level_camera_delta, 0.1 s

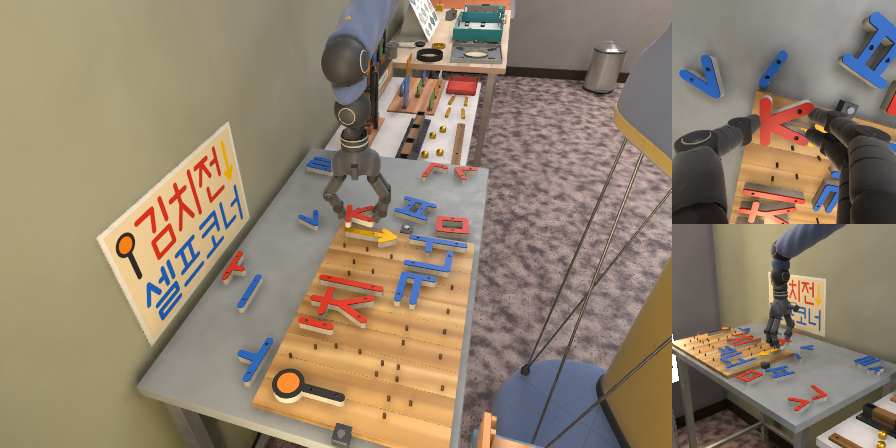R 22 645 861, 3 100 1, 99 -3 -10, 59, tips 0 -41 176, 15 41 178, -15 41 178. Base. Camera 724, -3 62 78, 100 5 0

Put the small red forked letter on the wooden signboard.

R482502441499511501485t500514497i500489498m500489498 B500500500
